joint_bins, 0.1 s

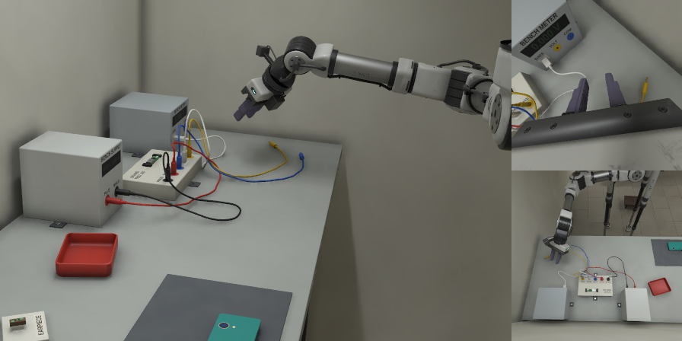R joints 78 83 -84 88 -121 60 35, 848 -373 103, 63 -24 -74, -35 -94 1, 30. Torso joints 648. Camera 303 1064 524, 31 -89 -34, -93 -35 6

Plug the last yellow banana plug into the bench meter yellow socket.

133 127 126 134 119 137 146 69 128
